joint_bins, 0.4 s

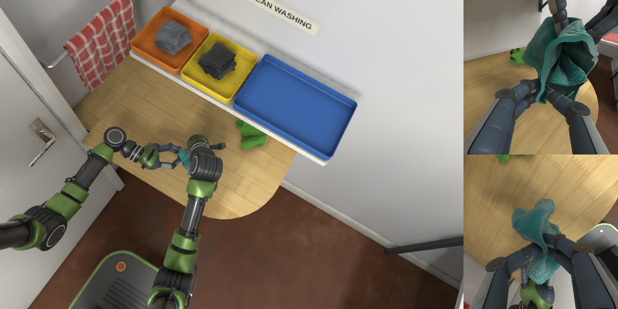R joints -15 18 98 24 -68 151, 631 -11 221, 18 15 -97, -69 -69 -24, 0, tips 0 -7 141, 12 9 145, -12 9 144. L joints 3 9 78 73 -90 12, 616 49 151, 65 -66 -37, -71 -70 0, 0, tips 0 6 145, 12 -5 148, -12 -4 146. Torso joints 708. Base. Camera 273 -217 1284, 37 9 -93, 49 -86 11

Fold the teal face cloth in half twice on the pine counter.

128 127 127 128 129 127 61 128 104 137 128 149 134 128 148 134 128 128 128 128 128 128 0 128 128 128 128 128 128 128 128 128 128 128 128 128
